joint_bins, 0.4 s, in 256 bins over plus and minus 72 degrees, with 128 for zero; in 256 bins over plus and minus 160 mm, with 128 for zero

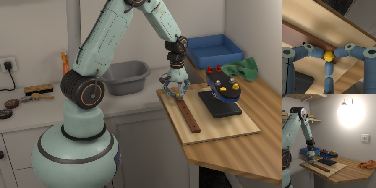R joints -37 26 114 -7 35 -54, 345 270 925, 0 0 -100, -12 99 0, 24, tips 0 -20 132, 18 10 132, -17 10 132. Torso joints 291. Base. Camera 184 -1139 1690, 0 89 -46, 100 -4 -7

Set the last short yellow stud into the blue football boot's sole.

128 128 128 128 128 128 25 128 127 128 128 127 127 129 128 127 128 128 128 128
